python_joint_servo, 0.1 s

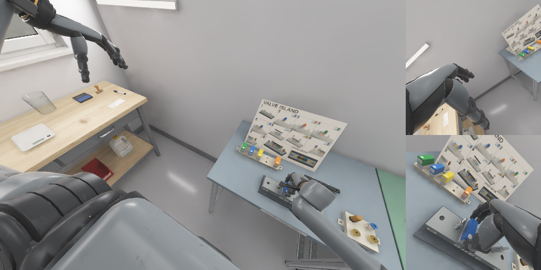R joints 24 54 -59 109 12 -60 73, 540 -178 80, -1 1 -100, 100 -3 -1, 53, tips 16 11 124, 27 81 125, 6 81 125, -14 43 56. L joints -40 76 85 120 101 -98 11, 331 509 553, 0 0 -100, -100 0 0, 96, tips 17 13 122, 29 -106 123, 6 -107 125, -18 -107 121. Torso joints 816. Base. Camera 120 41 720, 58 35 -74, 51 -86 0
right.servo_j([0.412, 0.937, -1.025, 1.909, 0.214, -1.038, 1.271])
right.gripper.move(0.053)
right.move_thumb(0.016, 0.011, 0.124)
right.move_index(0.027, 0.081, 0.125)
right.move_middle(0.006, 0.081, 0.125)
right.move_ring(-0.014, 0.043, 0.056)
left.servo_j([-0.691, 1.318, 1.482, 2.098, 1.761, -1.707, 0.193])
left.gripper.move(0.096)
left.move_thumb(0.017, 0.013, 0.122)
left.move_index(0.029, -0.106, 0.123)
left.move_middle(0.006, -0.107, 0.125)
left.move_ring(-0.018, -0.107, 0.121)
torso.move(0.816)
base.move(0.000, 0.000, 0.000)

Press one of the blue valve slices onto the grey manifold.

right.servo_j([0.413, 0.940, -1.023, 1.914, 0.219, -1.042, 1.269])
right.gripper.move(0.055)
right.move_thumb(0.016, 0.010, 0.124)
right.move_index(0.027, 0.083, 0.125)
right.move_middle(0.006, 0.082, 0.125)
right.move_ring(-0.013, 0.043, 0.056)
left.servo_j([-0.692, 1.317, 1.481, 2.098, 1.761, -1.706, 0.192])
